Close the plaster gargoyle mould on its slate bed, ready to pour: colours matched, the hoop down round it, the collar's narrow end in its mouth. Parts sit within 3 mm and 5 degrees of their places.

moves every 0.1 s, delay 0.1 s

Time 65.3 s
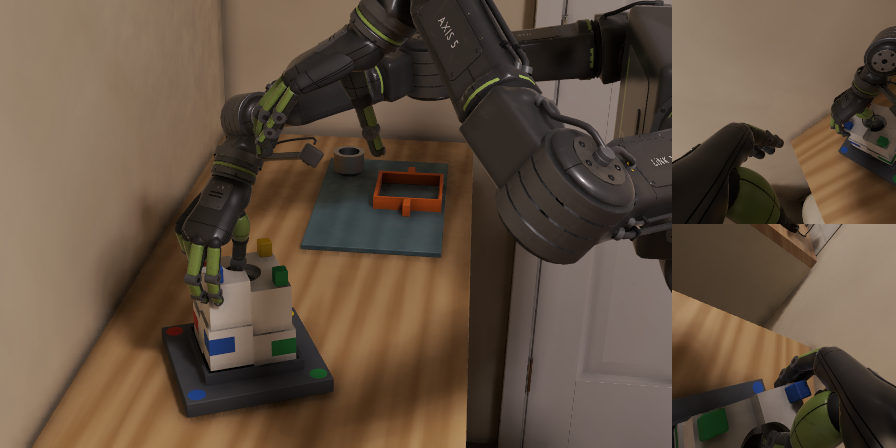C526 R465665553500600499452499412044t514516624i525573625m506577625r489543556l478542551e538611617 L496602517500600501599500487096t515512623i521394624m504394625r487393622l472396602e548587450

R502503502499500501500
R502504501
R502505501
R502504501
R502502501
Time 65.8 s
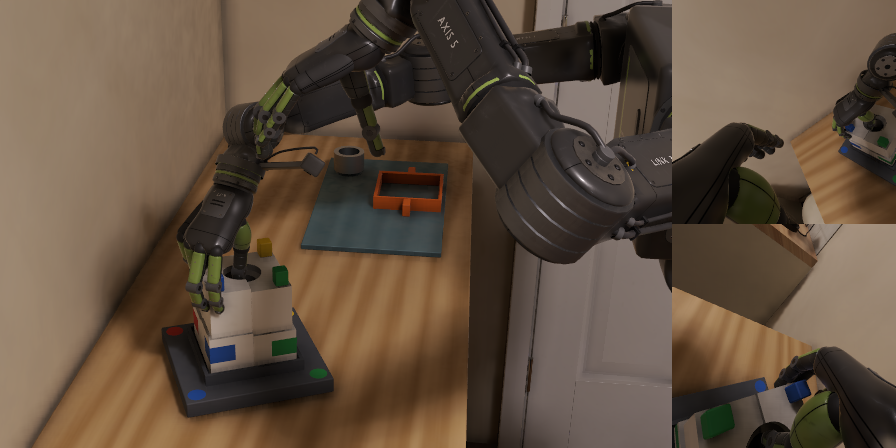C526 R465668553500600498452498412044t515516624i525573625m506577625r489543556l478542551e538613617 L496602518500600501599500487096t515512623i521394624m504394625r487393622l472396602e548587450

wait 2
Rt503527494i497486497m500487497
Rt501509499i499495499m500495499
R502496501t500499500i500501500m500501500
R502494502t500497500i500503500m500503500
R502486502t500496500i500505500m500505500
R502476502t500495500i499507500m500506500r500498504l501498502
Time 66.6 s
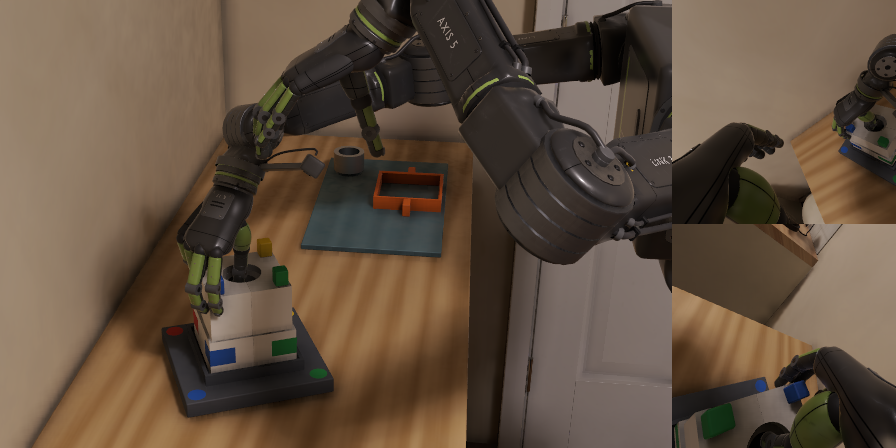C526 R465666554499600498452498412051t514513624i525577626m506580626r489543556l478542551e538612618 L496602518500600501599500487096t515512623i521394624m504394625r487393622l472396602e548587450

R502466502t500498500i499506500r500499504l500499503
R502459502t500501500i499502500m501499500r500498507l501498506
R502464502501500500500 L501499501
R502475501502500499500r500500504l500500503
R502487500r500500502l500500502
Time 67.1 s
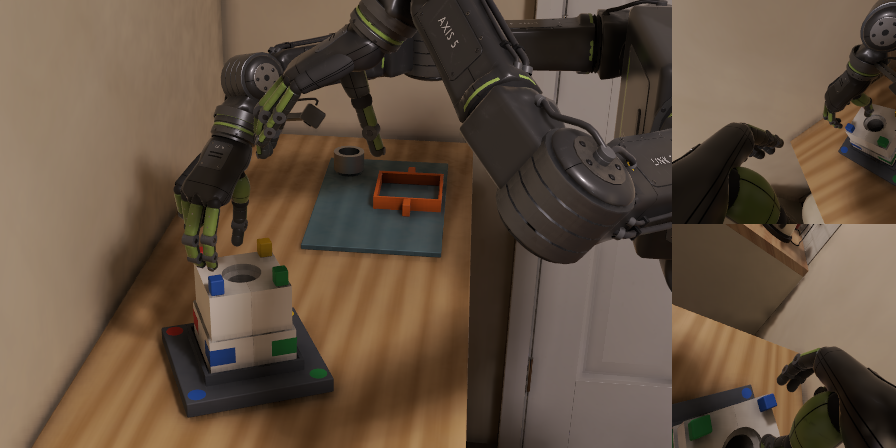C526 R465649554500600500452500412055t515512624i524581626m507582626r490541563l478539557e537603618 L496602518500600501599500487096t515512623i521394624m504394625r487393622l472396602e548587450

R501495501r500500502l500500502
hold
Rr500500502
hold
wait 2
R501500501
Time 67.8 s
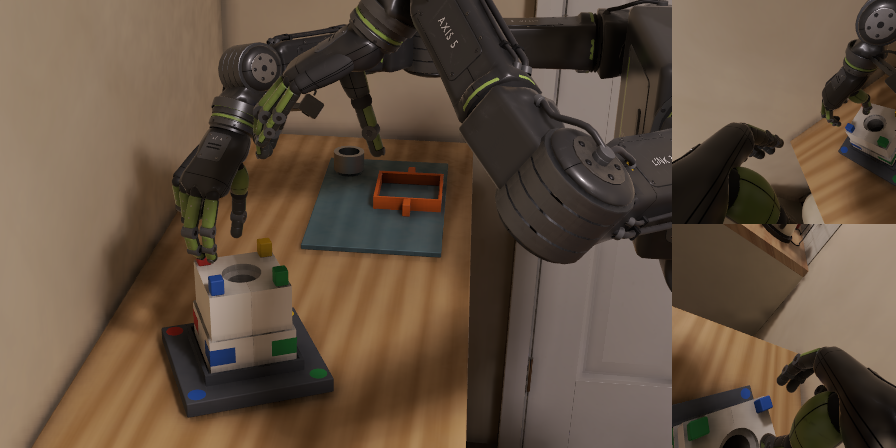C526 R465648554500600500452500412054t515512624i524581626m507581626r490541566l478539559e537602618 L496602518500600501599500487096t515512623i521394624m504394625r487393622l472396602e548587450

hold
hold
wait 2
R503499504499501499500
R505501510497503497500
R508502517496504494500
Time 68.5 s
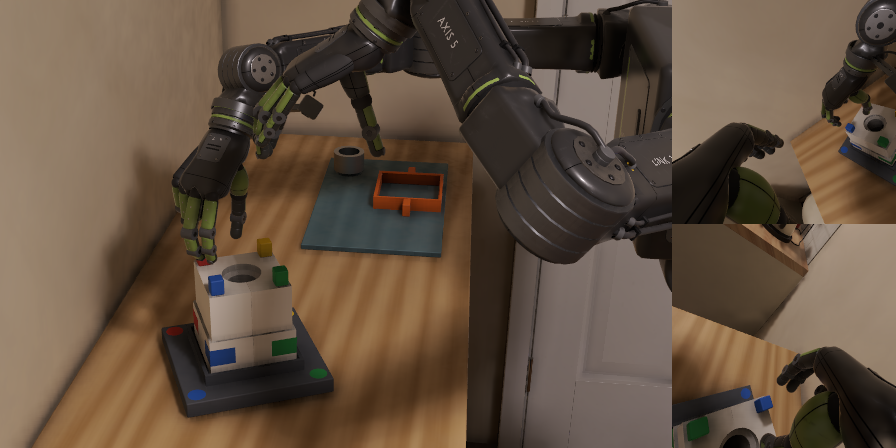C526 R465648554501600500452500413054t515512624i524581626m507581626r490541566l478539559e537603618 L496602518500600501599500487096t515512623i521394624m504394625r487393622l472396602e548587450

R510502524494505491500
R511502530493507489500e504516525
R513502537492508488500e507522531
R514499545492510487500e511522536
R516497554492511487500e515521541
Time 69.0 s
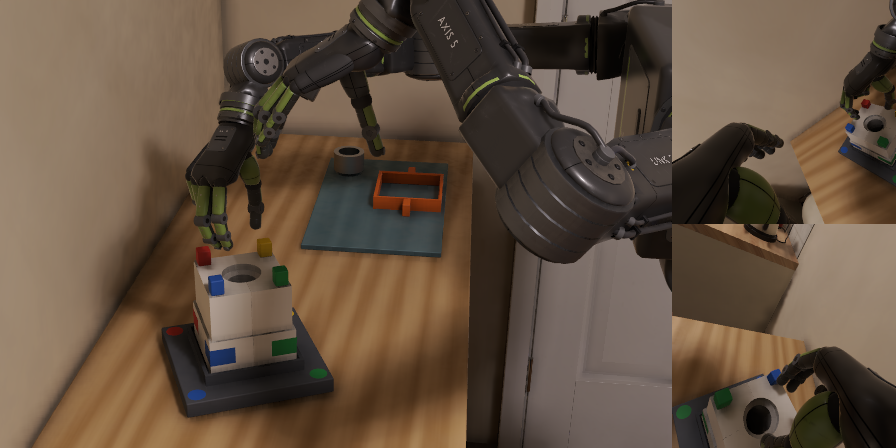C526 R470650567516598487442499418054t515512624i524581626m507581626r490541566l478539559e540609632 L496602518500600501599500487096t515512623i521394624m504394625r487393622l472396602e548587450

R518495563492513488500e519524544
R520493571494514489500e525522546
R523491577496516490500e530520546
R527489582498517491500e535517545
R531487585500518492500e539513543
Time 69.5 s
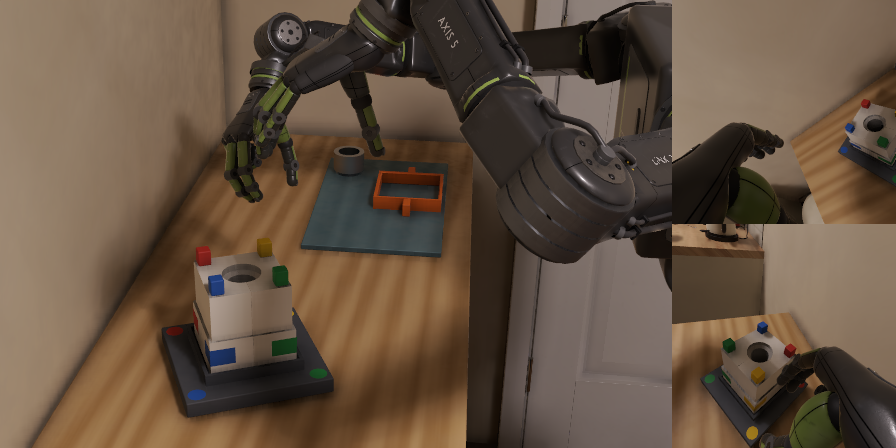C526 R482646606531589467422504438054t515512624i524581626m507581626r490541566l478539559e557623663 L496602518500600501599500487096t515512623i521394624m504394625r487393622l472396602e548587450

R535485584502519493500e542509540
R539483581505519494500e543505536
R542481576507519494500e543500532
R543480569508518495500e541494528
R542479560509517496500e538494522
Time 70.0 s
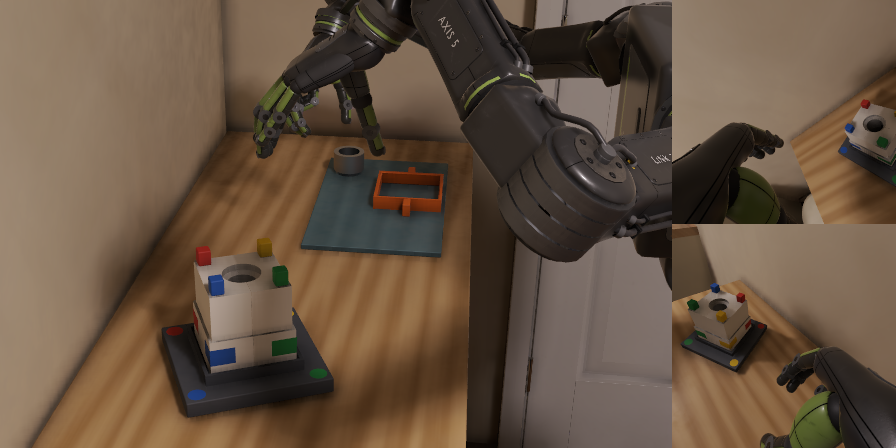C526 R500639645528588463407515467054t515512624i524581626m507581626r490541566l478539559e577626679 L496602518500600501599500487096t515512623i521394624m504394625r487393622l472396602e548587450

R540478550510516497500e534491518
R536480540510514497500e529490514
R530482531509511498500e522491510
R523485522507509498500e516492507
R516489514504506499500e510495504
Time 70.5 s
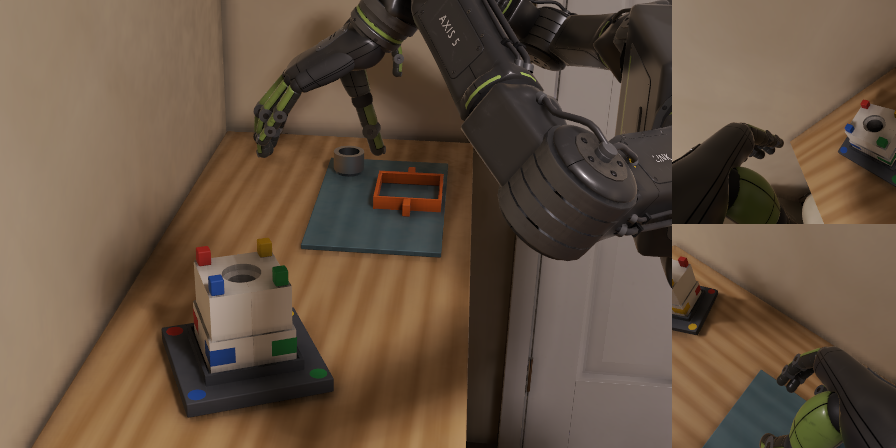C526 R522628673522593472403523500054t515512624i524581626m507581626r490541566l478539559e598620690 L496602518500600501599500487096t515512623i521394624m504394625r487393622l472396602e548587450

R509493507502503499500e505497502
hold
hold
hold
hold
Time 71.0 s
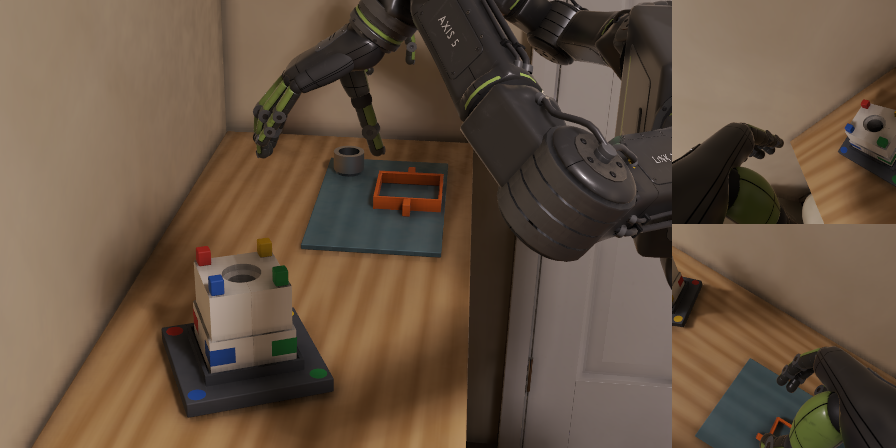C526 R525627676523594473403525505054t515512624i524581626m507581626r490541566l478539559e599619690 L496602518500600501599500487096t515512623i521394624m504394625r487393622l472396602e548587450

hold
R501499498
R500499497
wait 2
R502499500t500501500i500499500m500498499
R503505505500500501500t500505500i500495500m500494499
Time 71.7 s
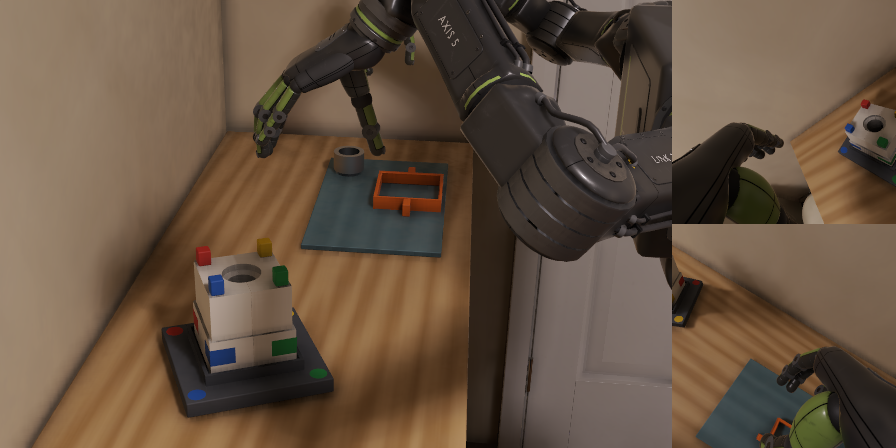C526 R525627675523594473403525504054t515512624i524581626m507581626r490541566l478539559e599619690 L496602518500600501599500487096t515512623i521394624m504394625r487393622l472396602e548587450

R505513512499501502500
R509523521498501503500t500505500i500495500m500495500
R511531528498501504500t501500500i500499500m499500500
R512535530498502505500t501508499i500495499m500496499r500500499e538492505
R511534530497502505500t500502500i500498500m500499500r500499500e530498502
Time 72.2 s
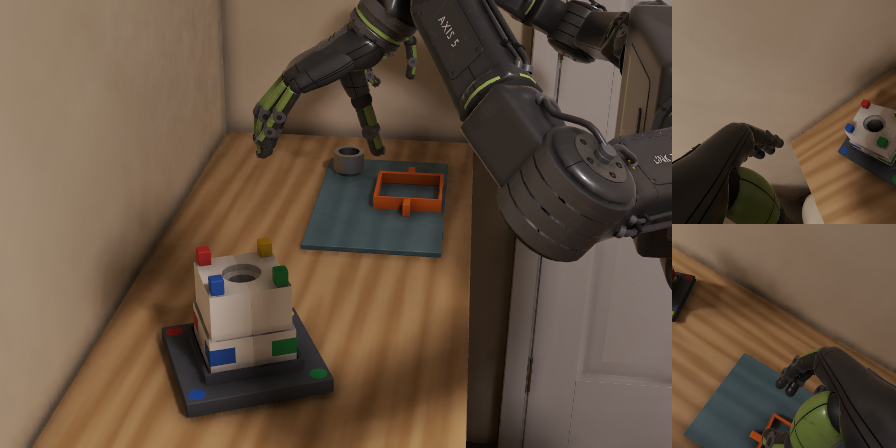C526 R528638685517594470402520506044t515517624i524576626m506575625r490541566l478539559e614618692 L496602518500600501599500487096t515512623i521394624m504394625r487393622l472396602e548587450

R511535531497502505500t500509499i500495499m500495499r500500499l501500499e520514497
R512540534497502505500t500499500i500501500m500501501r500500501l501500500
R514543537497503505500
R514544537497503505500
R514543537497502505500
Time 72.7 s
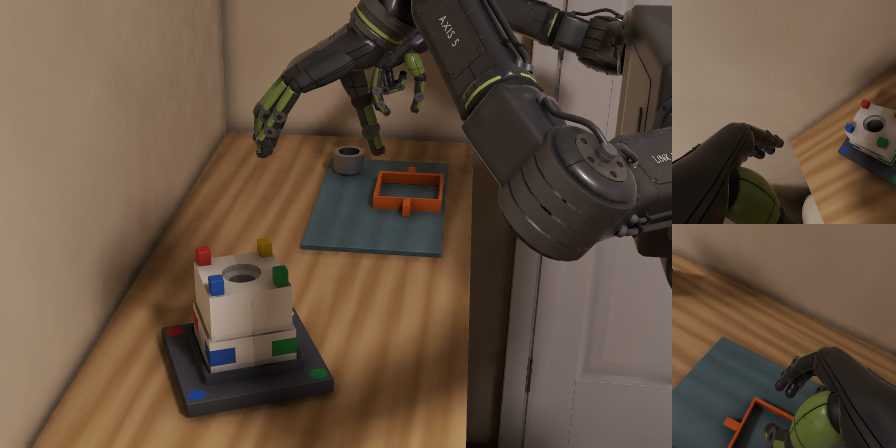C526 R534660704506593463401510510038t515521624i524574625m506574625r490540566l479539559e622629689 L496602518500600501599500487096t515512623i521394624m504394625r487393622l472396602e548587450

R514543537497502505500
R513541534497502504500
R511536531498502504500
R509528525499502504500
R507519517499501503500
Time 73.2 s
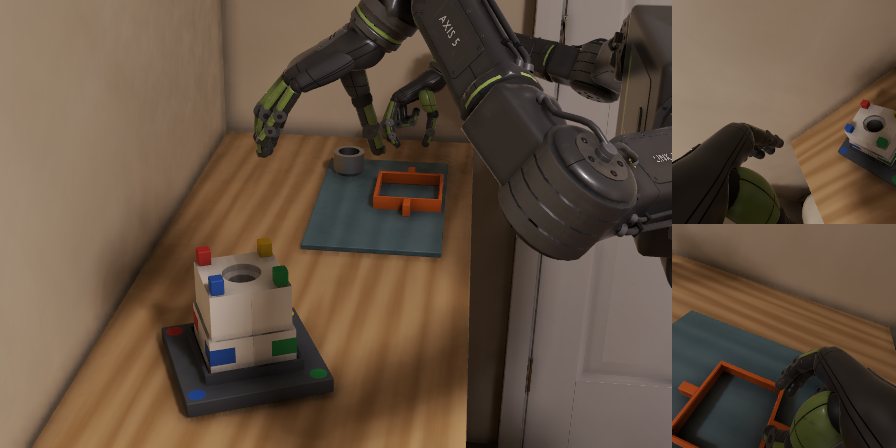C526 R539680721497590458401502513039t515520624i524574625m506574625r490540567l479539559e616636686 L496602518500600501599500487096t515512623i521394624m504394625r487393622l472396602e548587450

R505510509
R502503503
hold
hold
hold
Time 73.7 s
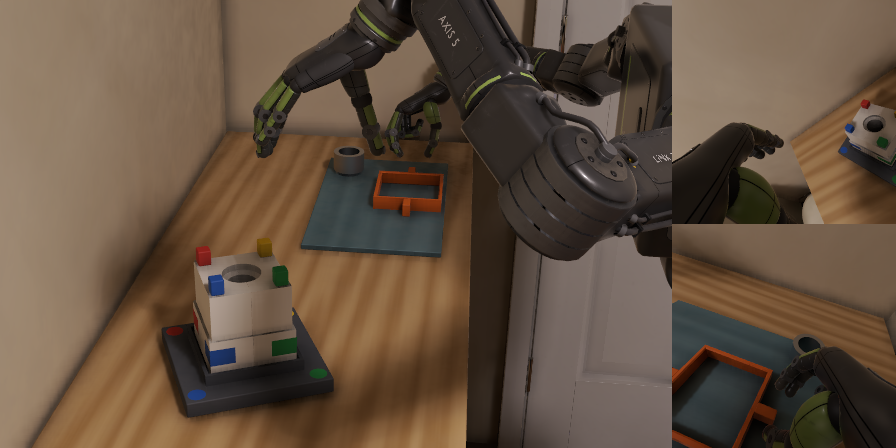C526 R541686726494590457401500514039t515520624i524574625m506574625r490540567l479539559e611637686 L496602518500600501599500487096t515512623i521394624m504394625r487393622l472396602e548587450

R500507496t500504500i500496500m500495500
R499516493
R500520493i500496501m500495500
R500516495t500503501i500496501m500495500
R500509494t500503501i500495500m500495500
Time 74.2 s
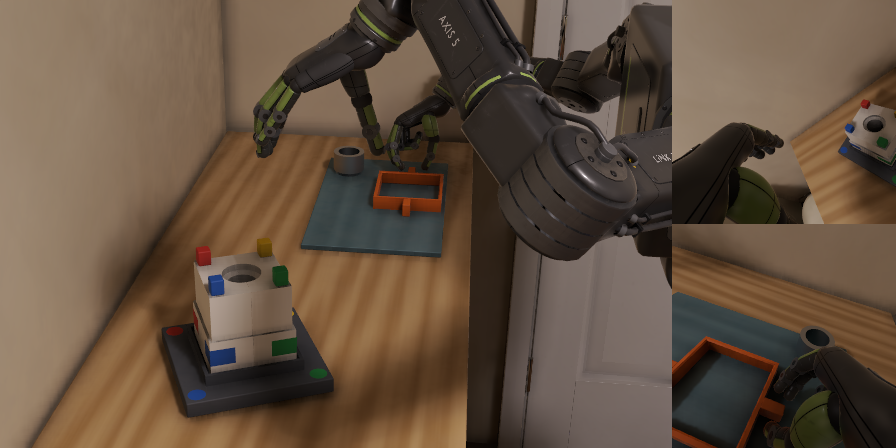C526 R540693724494590457401500514031t515524624i524570626m506569625r490540567l479539559e610639684 L496602518500600501599500487096t515512623i521394624m504394625r487393622l472396602e548587450

R500502493t499503500i500493499m500495500
R501499495t499505500i500493500m500495500
Rt500505500i500495500m500495500
Rt500505500i500495500m500495500
Rt500505500i500494500m500494500
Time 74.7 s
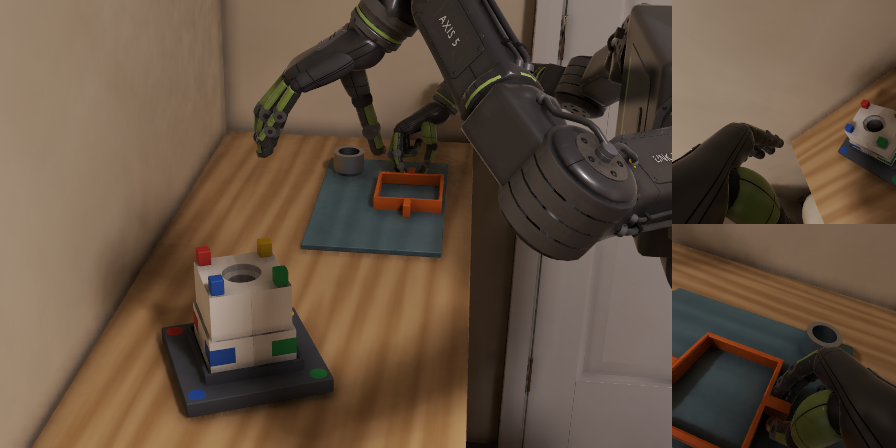C526 R540695723494590457401500514017t515530625i524561626m506561626r490540567l479539559e611641683 L496602518500600501599500487096t515512623i521394624m504394625r487393622l472396602e548587450

Rt500505500i500494500m500494500
Rt500501500i500494500m500497500
R501495498t501508497i499496498m500497498r500500499
R501491498t501516495i499494497m499494496r500500497l500500498
R501485499t502523492i498492496m499492495
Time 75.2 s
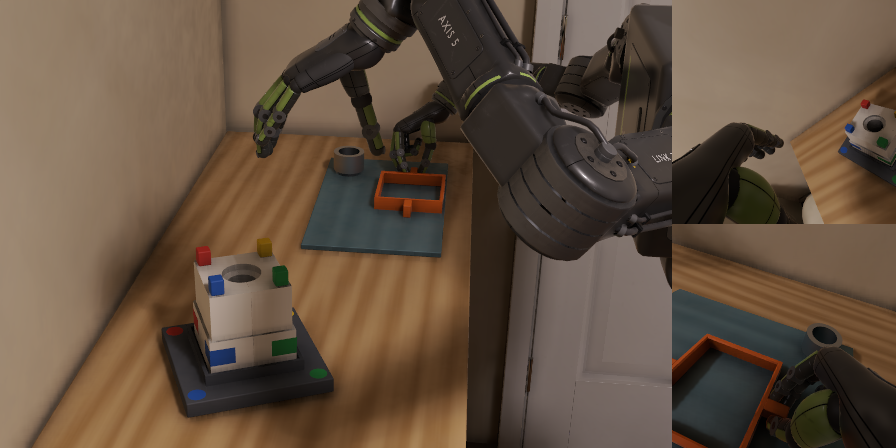C526 R540694722494590457401500514010t515531625i524557626m506557626r490540566l479539559e612641684 L496602518500600501599500487096t515512623i521394624m504394625r487393622l472396602e548587450

R500481500t501515495i499494497m499494497r500500497l501500497
R500481499r500500497
R501485498i499493497l501501498
R501490498r500500497l500500498
R501495499t501516495i498491497m500493497l500500498
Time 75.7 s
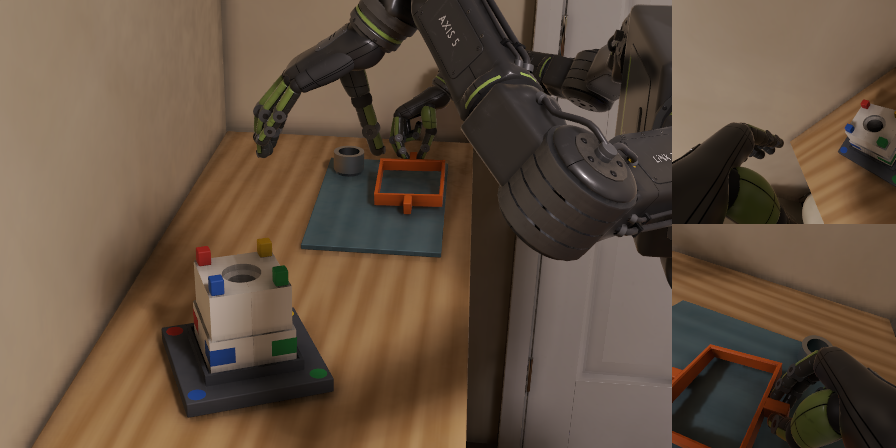C526 R540687723494590457401500514009t515533624i524558625m506557625r490540561l479540555e615639685 L496602518500600501599500487096t515512623i521394624m504394625r487393622l472396602e548587450

Rt502518494i498490497m500492497r500500497l500500498
Rt502519493m500491496r500501497l500501498
R500498498i498490496l500501498
R497496493r500501498l500501498
R492494486499499500500
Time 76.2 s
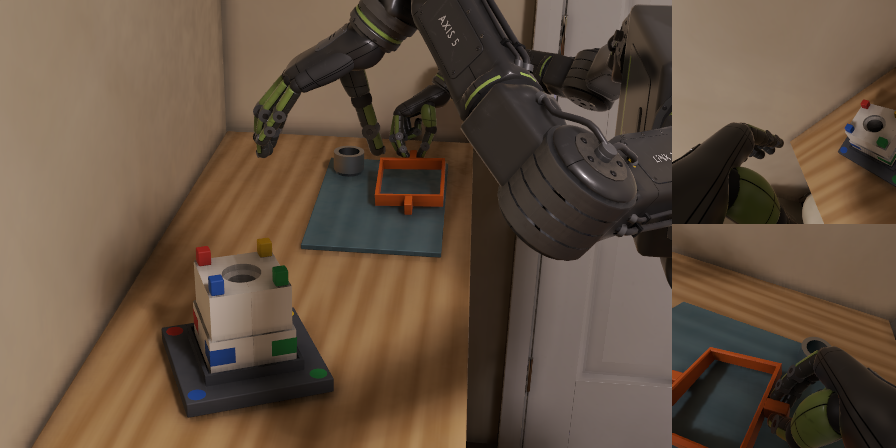C526 R540686722494590457401500514009t515533624i523557625m506557625r490541558l478541552e615639685 L496602518500600501599500487096t515512623i521394624m504394625r487393622l472396602e548587450

R487491477499498501500
R483488470499497501500r500501499l500501499e505502499
R478485463498497501500
R475483459498497501500
R473483457498496501500t501519493r499501499
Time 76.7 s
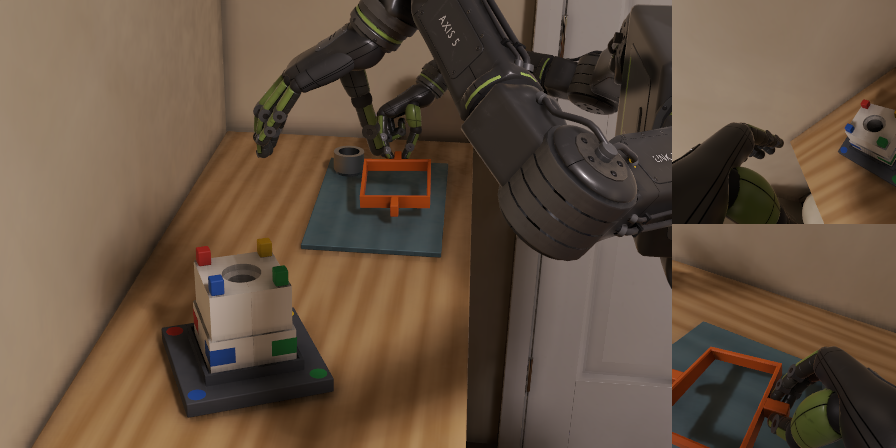C526 R530681707495589455400499509009t515533624i523557625m506557625r490542556l478542551e617640684 L496602518500600501599500487096t515512623i521394624m504394625r487393622l472396602e548587450

R473483456498496501500
R474483456498496501500
R474483456498496501500
R474482456498496501500
R475483456498496501500
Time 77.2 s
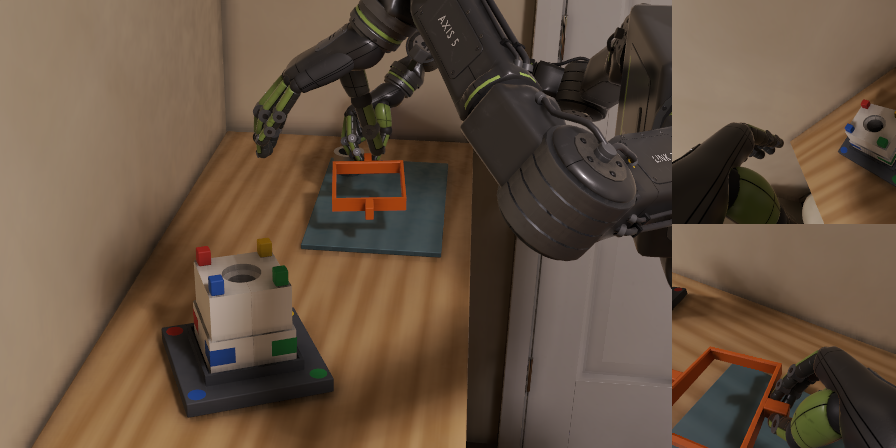C526 R515673684498588452400499501009t515533624i523557625m506557625r489543556l478542551e611643683 L496602518500600501599500487096t515512623i521394624m504394625r487393622l472396602e548587450

R475483455498496501500
R475483455498497501500
R475482455498497501500
R476482455498496501500
R477482455498496500500
